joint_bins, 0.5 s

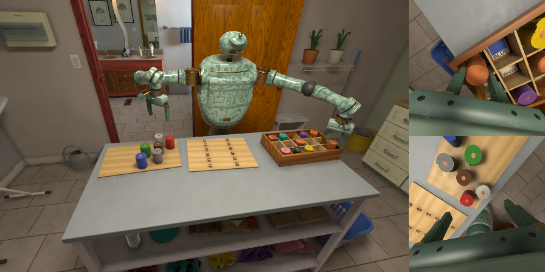R joints 97 89 -72 116 -131 132 -161, 371 -451 1032, -1 0 -100, -65 -76 1, 110. L joints 88 53 -74 57 117 -112 -3, 576 490 922, 0 0 -100, -68 -73 0, 46. Torso joints 280. Base. Camera 1325 -370 1492, -83 15 -53, 16 99 2

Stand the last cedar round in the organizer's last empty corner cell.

128 128 128 128 128 128 128 255 117 126 129 125 119 143 119 95 128 128 128 128
